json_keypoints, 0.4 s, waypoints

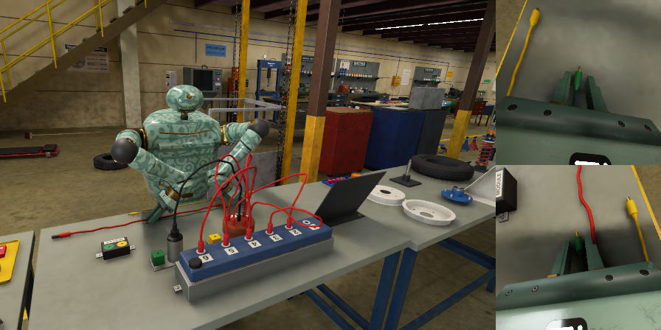R 367 -228 16, 2 -71 -71, -100 -1 -1, 23. L 364 211 16, -1 71 -70, 100 1 -1, 25. Base. Camera 1491 -454 627, -81 49 -31, 50 86 6
{"right": {"points": [365.1, -143.0, 100.5, 389.0, -227.5, 16.0, 345.7, -228.1, 15.4]}, "left": {"points": [364.9, 126.1, 100.2, 386.4, 211.4, 15.5, 341.0, 211.1, 15.8]}, "base": [0.0, 0.0, 0.000]}

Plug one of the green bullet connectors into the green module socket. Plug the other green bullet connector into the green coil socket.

{"right": {"points": [364.8, -142.3, 99.0, 377.1, -227.1, 14.4, 356.8, -227.4, 14.1]}, "left": {"points": [364.5, 126.4, 98.9, 373.5, 211.7, 14.4, 353.2, 211.5, 14.5]}, "base": [0.1, 0.0, 0.000]}
